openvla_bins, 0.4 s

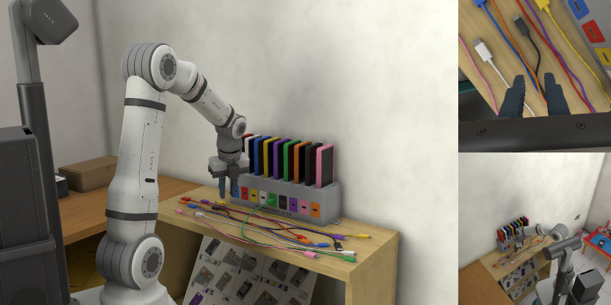R -5 121 1425, -4 88 47, 93 -13 33, 23. Camera 532, -4 -97 -24

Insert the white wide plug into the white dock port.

89 137 135 125 73 114 53
